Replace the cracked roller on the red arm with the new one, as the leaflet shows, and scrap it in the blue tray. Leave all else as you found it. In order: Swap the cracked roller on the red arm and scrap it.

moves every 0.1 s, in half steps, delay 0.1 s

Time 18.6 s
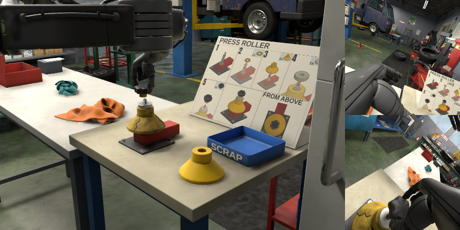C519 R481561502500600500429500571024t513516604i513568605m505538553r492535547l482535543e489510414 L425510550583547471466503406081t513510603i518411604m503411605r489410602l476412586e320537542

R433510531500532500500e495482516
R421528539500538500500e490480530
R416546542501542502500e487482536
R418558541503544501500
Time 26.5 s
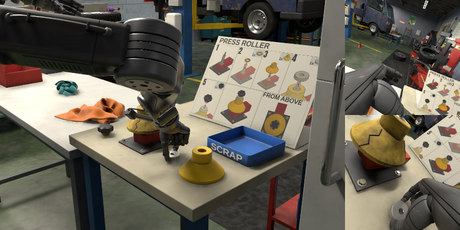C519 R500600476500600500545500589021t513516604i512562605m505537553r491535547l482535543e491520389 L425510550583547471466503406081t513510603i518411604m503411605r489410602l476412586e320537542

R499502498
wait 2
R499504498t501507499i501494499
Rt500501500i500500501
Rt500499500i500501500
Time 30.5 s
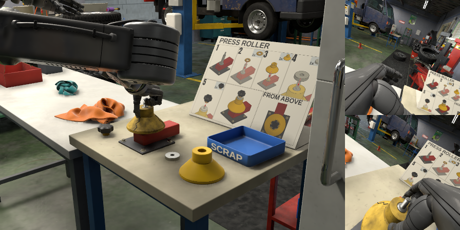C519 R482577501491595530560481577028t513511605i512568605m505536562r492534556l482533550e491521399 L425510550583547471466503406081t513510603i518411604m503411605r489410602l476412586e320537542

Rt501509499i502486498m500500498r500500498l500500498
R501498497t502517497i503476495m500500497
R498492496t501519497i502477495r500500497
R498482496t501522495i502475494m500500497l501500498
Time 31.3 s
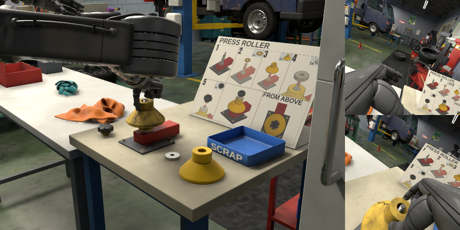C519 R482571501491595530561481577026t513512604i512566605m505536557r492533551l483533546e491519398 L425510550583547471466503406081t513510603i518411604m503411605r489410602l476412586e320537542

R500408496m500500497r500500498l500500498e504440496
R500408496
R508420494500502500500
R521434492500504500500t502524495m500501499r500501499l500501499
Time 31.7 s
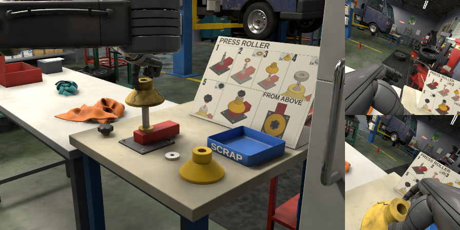C519 R482555501491595530561481577027t512511604i512565605m505536554r492533549l482533544e492509397 L425510550583547471466503406081t513510603i518411604m503411605r489410602l476412586e320537542

R547452486500508500500
R573468481500512500500
R598482473500516500500e499488471
R612496469500518500500t501524495r500501499l500501500e499494471
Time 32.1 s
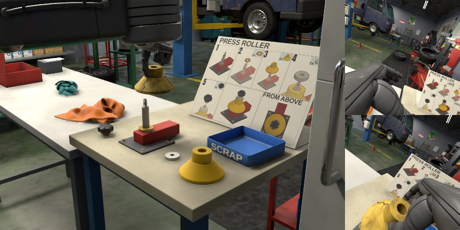C519 R491547499493595531565481574027t513511604i512565605m505537553r492534548l482534543e492504394 L425510550583547471466503406081t513510603i518411604m503411605r489410602l476412586e320537542

R618506468502518499500e500504478
R618516468501518497500e500510482
R616524469499518498500e501516493
R614530468499520498500r499501499e501514502
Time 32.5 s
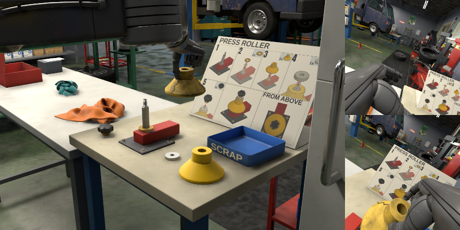C519 R513549494496595531572481566027t512511604i512565605m505537553r492535548l482535543e491504389 L425510550583547471466503406081t513510603i518411604m503411605r489410602l476412586e320537542

R612536469500520500500
R610544470502520499500
R605554472501518497500
R598562473499518498500
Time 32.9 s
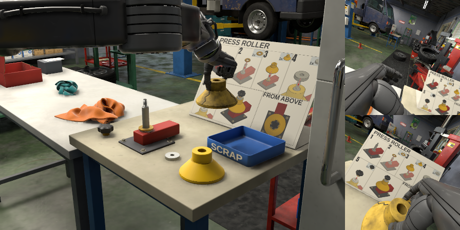C519 R533557489499595532580481557027t512511604i512565605m505537553r491536547l482535543e492508389 L425510550583547471466503406081t513510603i518411604m503411605r489410602l476412586e320537542

R582566477499518498500
R566566480499516498500
R545562487501514497500
R527556491501510497500e498530528
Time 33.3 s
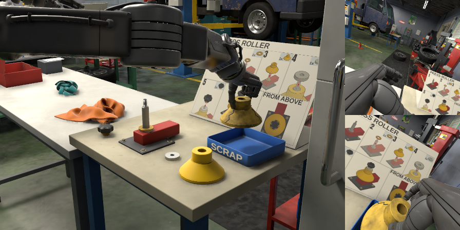C519 R548569485503595531585481549027t512511604i512565605m505537553r491536547l482535543e492514394 L425510550583547471466503406081t513510603i518411604m503411605r489410602l476412586e320537542

R513546494e497522521
R504534498500504500500
R499520498
hold
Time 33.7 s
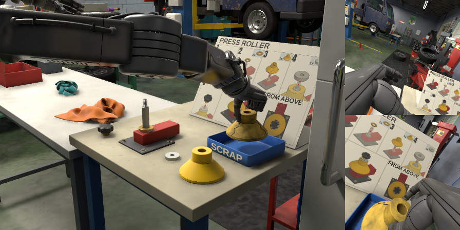C519 R551577484504595531587481546027t512511604i512565605m505537553r491536547l482535543e491518397 L425510550583547471466503406081t513510603i518411604m503411605r489410602l476412586e320537542

hold
hold
hold
hold
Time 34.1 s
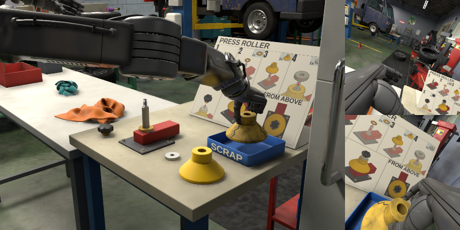C519 R551578484504595531587481546027t512511604i512565605m505537553r491536547l482535543e491519398 L425510550583547471466503406081t513510603i518411604m503411605r489410602l476412586e320537542

R496496497
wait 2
R497506499
R498520501
R499536503
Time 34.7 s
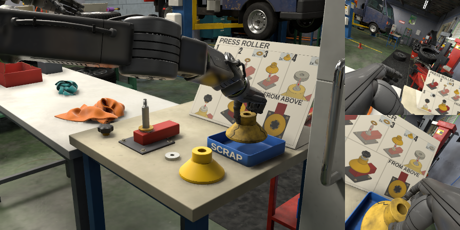C519 R551578484504595531587481546027t512511604i512565605m505537553r491536547l482535543e491519398 L425510550583547471466503406081t513510603i518411604m503411605r489410602l476412586e320537542

R499542503
R501540502
R500530500
R497520499
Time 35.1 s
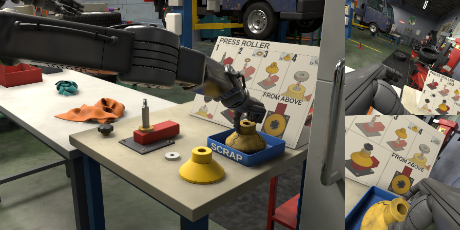C519 R551585485504595531587481546027t512511604i512565605m505537553r491536547l482535543e490523401 L425510550583547471466503406081t513510603i518411604m503411605r489410602l476412586e320537542

R499512498
hold
hold
hold
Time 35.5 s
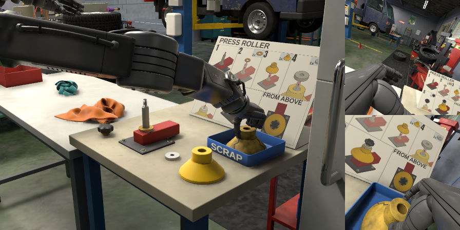C519 R552588485504595531587481546027t512511604i512565605m505537553r491536547l482535543e490525402 L425510550583547471466503406081t513510603i518411604m503411605r489410602l476412586e320537542

R497502499t500518497i503483497
Rt500506500i501494500
Rt500499500i500501500
R496500497t500499500
R497496499t500498500i500501500
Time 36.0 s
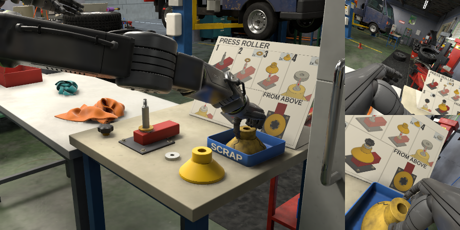C519 R551589485504595531587481546030t512510605i512567605m505537553r491536547l482535543e489525402 L425510550583547471466503406081t513510603i518411604m503411605r489410602l476412586e320537542

R499488498t500497500i500501500
R499476498t500494500i500505500m500500501r500499501l500500501
R498462496t500491500i500510500m500499505r500498503l500499503
R495448494i501509500m500500505r500499505e506466486
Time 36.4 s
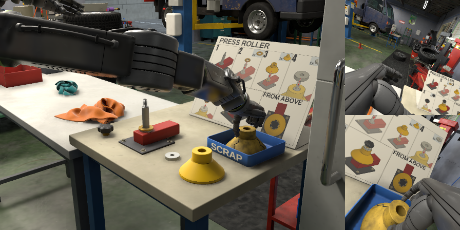C519 R551586486504595531587481546036t512505605i512571605m505537554r491535548l482535544e490525402 L425510550583547471466503406081t513510603i518411604m503411605r489410602l476412586e320537542

R490438489500502500500t501497500m500500505l501498504
R471438474m500500505r500500502
R452446453500504500500r500500502l501499503
R432456431500504500500
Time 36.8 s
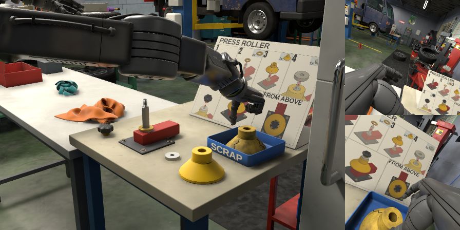C519 R549576483505595531587481545044t513500605i513578605m505536561r491534552l482533548e491519397 L425510550583547471466502406081t513510603i518411604m503411605r489410602l476412586e320537541

R418470416500504500500r500500502
R410482411500504500500r500500502l500500501
R408494410e478492397
R412506414499504503500
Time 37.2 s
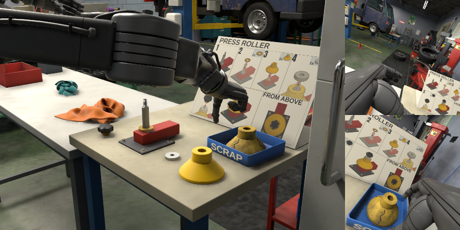C519 R535571469507595531589480542044t513500605i513578605m505536562r491534555l482533550e490516377 L425510550583547471465503406081t513510603i518411604m503411605r489410602l476412586e320537541

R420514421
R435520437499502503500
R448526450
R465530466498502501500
